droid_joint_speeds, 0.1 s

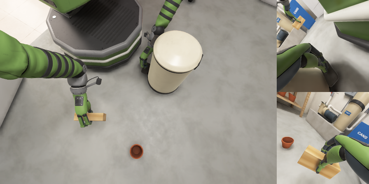R joints 46 64 -4 124 14 -78 -6, 395 -546 252, 15 -23 -96, 51 -81 28, 38, tips 14 12 148, 23 65 144, 6 65 144. L joints 20 104 15 88 -52 -10 -78, 435 -46 73, 21 -11 -97, 19 98 -7, 0, tips 14 -34 146, 23 -44 144, 6 -45 144. Torso joints 120. Camera 635 -505 913, -15 28 -95, 84 54 3

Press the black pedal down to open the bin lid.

[-0.31, -0.18, 0.02, 0.27, -0.24, 0.02, -0.24, 0.80, 0.000, 0.000, 0.000, 0.000, 0.000, 0.000, 0.000, 0.000, 0.000, 0.06, 0.12, 0.05, -0.15, -0.08, 0.07, -0.01, 1.00, 0.000, 0.000, 0.000, 0.000, 0.000, 0.000, 0.000, 0.000, 0.000, 0.000]
